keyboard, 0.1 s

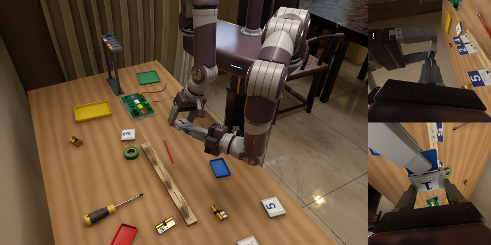R -18 644 804, -34 93 12, -86 -26 -44, 69. L 15 643 748, -86 2 52, -14 95 -27, 4. Base. Camera 868, -1 63 78, 100 1 0

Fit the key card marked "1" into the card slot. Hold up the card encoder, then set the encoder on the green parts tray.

R> x10 L> d1 r1 s2 x4
